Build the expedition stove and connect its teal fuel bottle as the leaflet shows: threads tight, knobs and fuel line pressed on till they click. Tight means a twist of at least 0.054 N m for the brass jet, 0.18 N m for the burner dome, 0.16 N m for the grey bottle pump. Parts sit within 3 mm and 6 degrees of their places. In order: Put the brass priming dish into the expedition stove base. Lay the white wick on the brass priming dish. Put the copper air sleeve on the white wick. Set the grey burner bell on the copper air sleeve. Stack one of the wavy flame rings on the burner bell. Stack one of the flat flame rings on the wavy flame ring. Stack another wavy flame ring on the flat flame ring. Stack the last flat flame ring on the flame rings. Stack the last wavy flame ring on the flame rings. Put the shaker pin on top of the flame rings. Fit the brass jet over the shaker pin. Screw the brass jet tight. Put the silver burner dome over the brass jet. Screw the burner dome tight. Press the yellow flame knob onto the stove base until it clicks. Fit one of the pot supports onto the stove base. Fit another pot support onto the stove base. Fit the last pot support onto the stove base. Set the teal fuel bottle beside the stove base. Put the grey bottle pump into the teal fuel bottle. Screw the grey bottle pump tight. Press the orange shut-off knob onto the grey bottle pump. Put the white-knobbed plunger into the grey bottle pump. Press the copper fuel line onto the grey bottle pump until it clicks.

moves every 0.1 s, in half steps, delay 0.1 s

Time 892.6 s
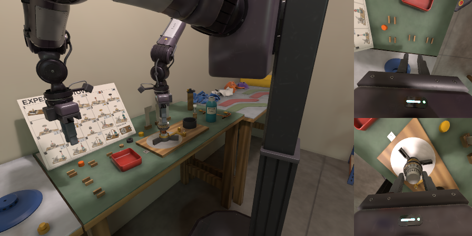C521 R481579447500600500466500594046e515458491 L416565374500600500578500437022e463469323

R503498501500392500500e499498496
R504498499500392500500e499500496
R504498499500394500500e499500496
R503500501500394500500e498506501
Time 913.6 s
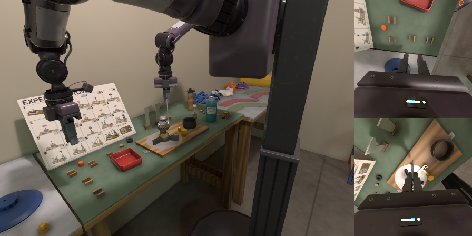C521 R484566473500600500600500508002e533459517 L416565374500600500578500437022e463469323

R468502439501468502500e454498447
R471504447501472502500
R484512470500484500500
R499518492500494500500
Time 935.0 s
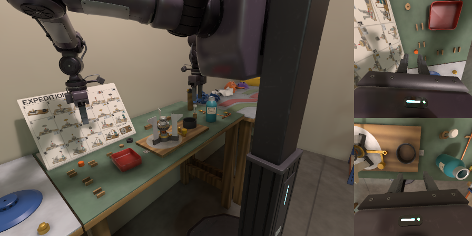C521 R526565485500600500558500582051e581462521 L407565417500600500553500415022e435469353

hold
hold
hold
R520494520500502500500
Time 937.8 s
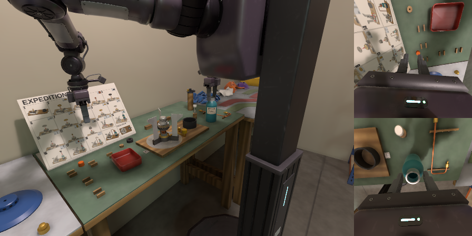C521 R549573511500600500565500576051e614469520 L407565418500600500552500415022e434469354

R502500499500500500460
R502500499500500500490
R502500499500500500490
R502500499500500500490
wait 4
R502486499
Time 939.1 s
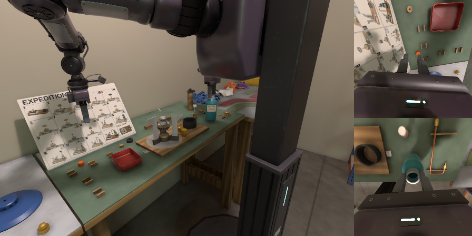C521 R549570511500600500556500583035e615468519 L407565418500600500552500415022e434469354

R499496496500420500500
R480482482500442500500e477498507
R459466466500464500500
R444454453500470500500e433472510
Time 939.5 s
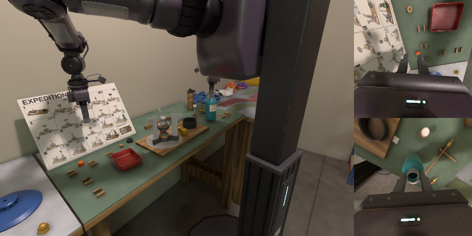C521 R547568510500600500504500600035e614467519 L407565418500600500552500415022e434469354

R435448448500468500500e419458505
R433450446500466500500
R435456446500466500500
R435474448500466500500
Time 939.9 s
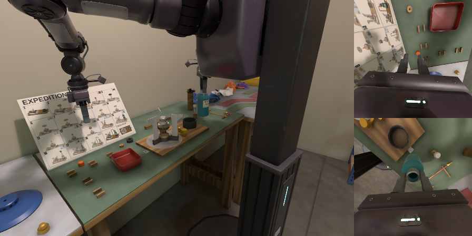C521 R533557499500600500479500598035e598460521 L407565418500600500552500415022e434469354

R436490449500466500500
R441500452498468501500
R450504457498472501500
R472510476501484502500e455498487
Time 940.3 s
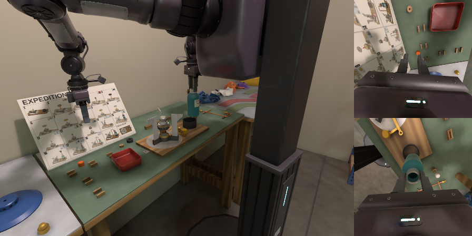C521 R518554488501600500454500589035e579457519 L407565418500600500552500415022e434469354

R495518491
R504514500
hold
hold
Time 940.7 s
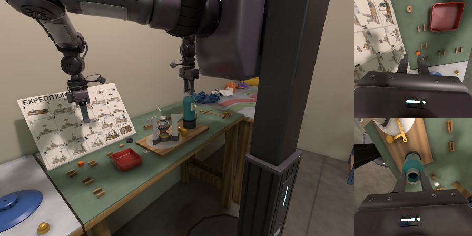C521 R514557484500600500448500585035e573458517 L407565418500600500552500415022e434469354

hold
R501500497
R504506499
R506524500
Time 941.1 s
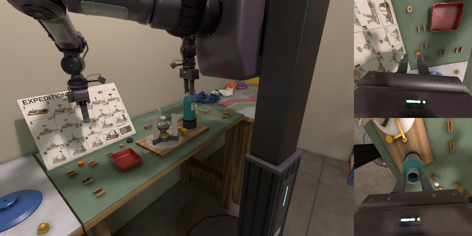C521 R514558484500600500448500586035e573458517 L407565418500600500552500415022e434469354

R504540500
R504546499
R502542499
R502524499
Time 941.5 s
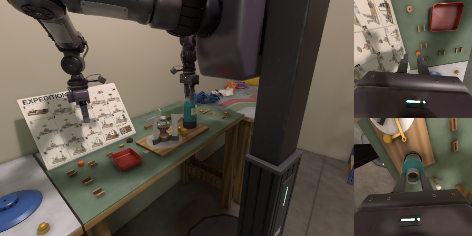C521 R515566484500600500448500586035e571463518 L407565418500600500552500415022e434469354

R504506499
hold
hold
R503498501500500500511
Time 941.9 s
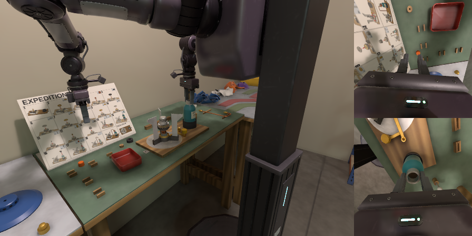C521 R514569484500600500448500586035e570465518 L407565418500600500552500415022e434469354

hold
hold
hold
hold
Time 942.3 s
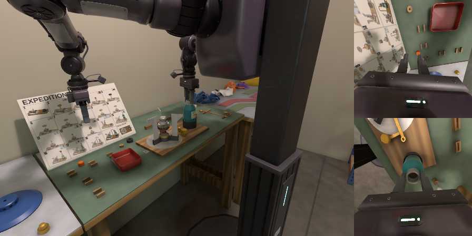C521 R514569485500600500448500586039e570465518 L407565418500600500552500415022e434469354

R504500499
R504496499
R504476499
R503458507
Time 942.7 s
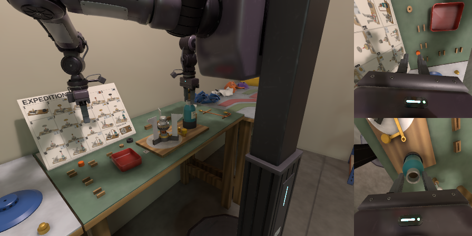C521 R515568484500600500448500586046e570464518 L407565418500600500552500415022e434469354

R508460544500498500500
R511470586500496500482
R513478606
R511484609500498500500
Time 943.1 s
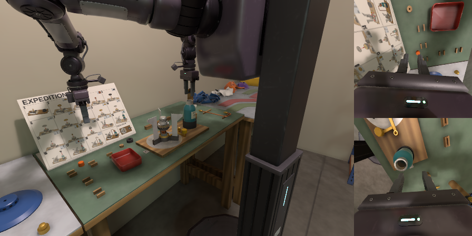C521 R516560497500600500447500585046e578460519 L407565418500600500552500415022e434469354

R511486609500496500500
R511488609e517490500
R511492609500498500500
R511496607501496502500
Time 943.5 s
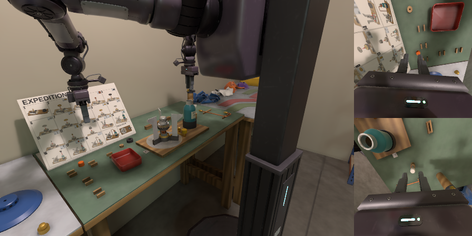C521 R518558522500600500445500584028e585458520 L407565418500600500552500415022e434469354

R513502608
R514506610502498499500
R511510609502496499500e468524501
R510512605e462534502
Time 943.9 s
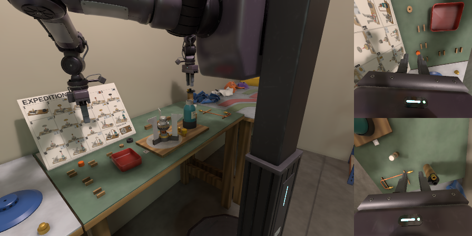C521 R520558547500600500443500582028e584459520 L407565418500600500552500415022e434469354

R510514595500498500500
R511514579
R507516547503498501500
R505520513
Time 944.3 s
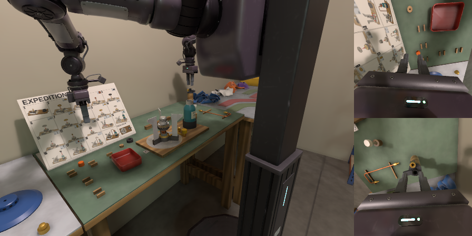C521 R521562567500600499442501581028e576465520 L407565418500600500552500415022e434469354

R504514499
R503504497
hold
hold
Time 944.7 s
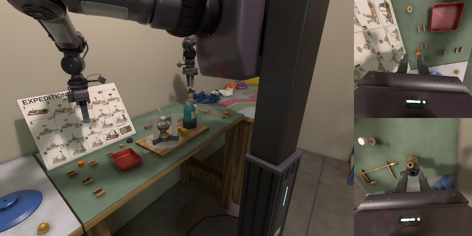C521 R521564567500600500441500581028e575467520 L407565418500600500552500415022e434469354

hold
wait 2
R506498498
hold
hold
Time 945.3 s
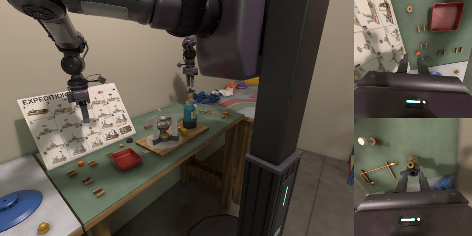C521 R522564567500600500441500581028e575467520 L407565418500600500552500415022e434469354

hold
R502510499
R502518499
R504522499
R504520499
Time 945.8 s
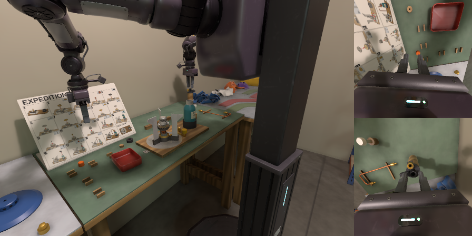C521 R521567567500600500441500581028e574469520 L407565418500600500552500415022e434469354

R504512499
hold
hold
R504498499500500500472
hold
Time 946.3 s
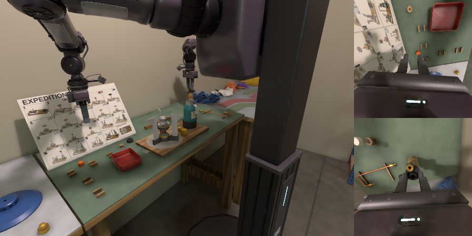C521 R521570567500600500441500581028e574470520 L407565418500600500552500415022e434469354

hold
hold
hold
hold
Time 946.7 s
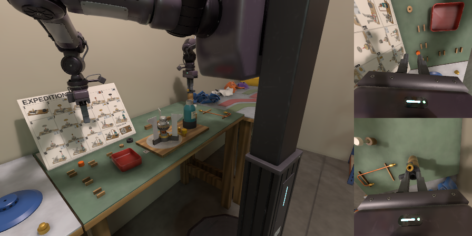C521 R521570567500600500441500581017e574470520 L407565418500600500552500415022e434469354

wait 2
R503470497
R503438497
R504422499
R506418498
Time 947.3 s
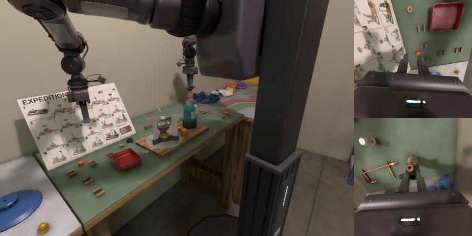C521 R521561567500600500441500581017e575466520 L407565418500600500552500415022e434469354

R503416497
R503418497
R504420499
R503424492
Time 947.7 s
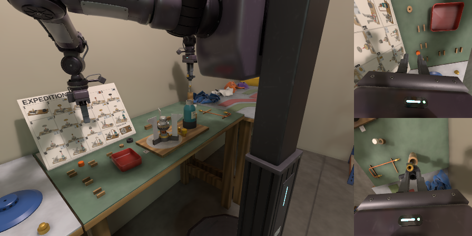C521 R521543567500600500441500581017e577457518 L407565418500600500552500415022e434469354

R501440459500496500500
R499460423500492500500
R499470408500492500500e533462490
R498474405498492501500e525464488
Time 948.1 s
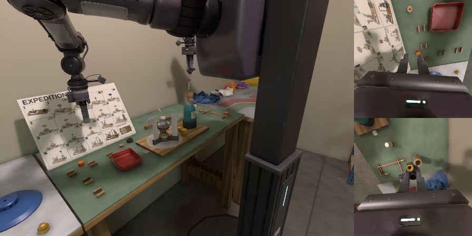C521 R521531556500600501438499579017e583449517 L407565418500600500552500415022e434469354

R495476403498492501500
R494478406500492500500e515476488
R496482405500492500500e507470485
R497484403498490501500e504478488
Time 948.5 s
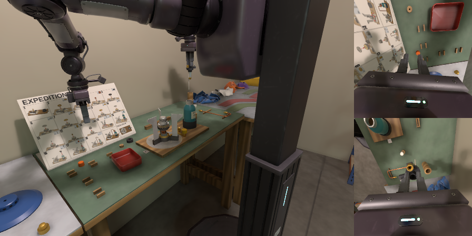C521 R519526535500600501433499574017e589441514 L407565418500600500552500415022e434469354

R497486403498490501500e501486491
R497490403498492501500e495488491
R495494403498492501500e488478485
R495498403498490501500e480476482
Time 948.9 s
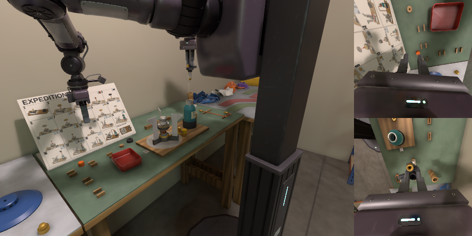C521 R518523513500600501428499570017e591437511 L407565418500600500552500415022e434469354

R497500403500490500500
R497502403500492500500
R497504413497492499500
R499504430497494499500
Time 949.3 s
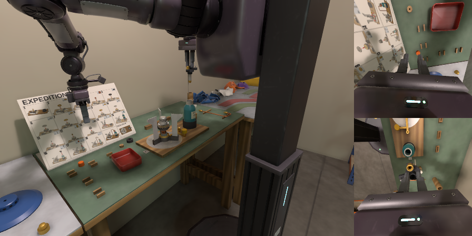C521 R516524491500600501424499564017e587433508 L407565418500600500552500415022e434469354

R500512460498496501500
R501520487
R504514500
hold
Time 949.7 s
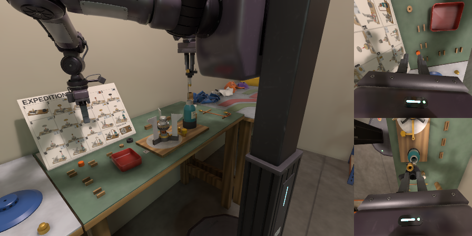C521 R515527484500600500422500562017e583434508 L407565418500600500552500415022e434469354

hold
hold
R502502499
R501510502
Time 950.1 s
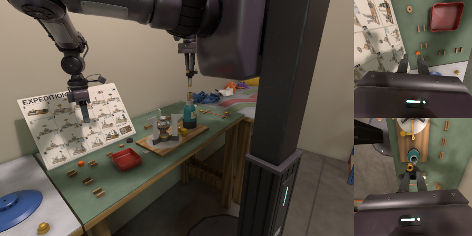C521 R516527484500600500422500562017e583434508 L407565418500600500552500415022e434469354

R500530504
R500550504
R501562502
R502568499
